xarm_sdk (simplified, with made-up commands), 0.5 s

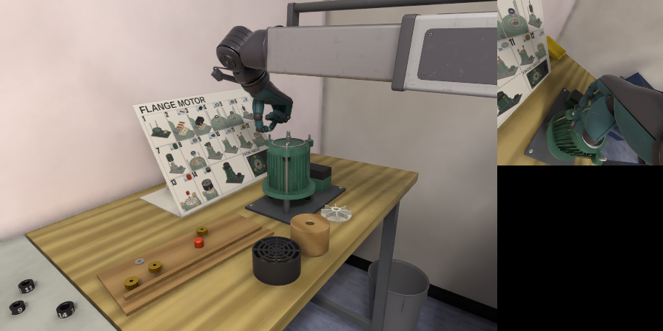R 732 -152 1006, -1 -1 -100, -12 -99 1, 0, tips 18 35 104, 19 59 104, 7 32 73, -8 29 66, -17 31 59. Base. Camera 296 501 1194, 58 -74 -33, -80 -60 -4
arm.set_servo_cartesian([732.4, -152.0, 1005.6, 179.1, 0.3, -6.7])
arm.set_gripper_position(0)
arm.move_thumb(18.4, 35.3, 104.2)
arm.move_index(19.4, 59.3, 104.1)
arm.move_middle(6.6, 32.3, 73.2)
arm.move_ring(-7.7, 28.8, 66.0)
arm.move_little(-17.0, 31.2, 58.6)
base.move(0.0, 0.0, 0.0)

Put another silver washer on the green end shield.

arm.set_servo_cartesian([729.3, -150.1, 999.7, 179.1, 0.2, -6.7])
arm.move_thumb(17.7, 37.1, 101.8)
arm.move_index(19.9, 55.1, 101.7)
arm.move_middle(6.5, 32.2, 73.8)
arm.move_ring(-7.9, 28.8, 65.3)
arm.move_little(-16.1, 30.9, 59.8)
base.move(-0.1, 0.2, 0.0)
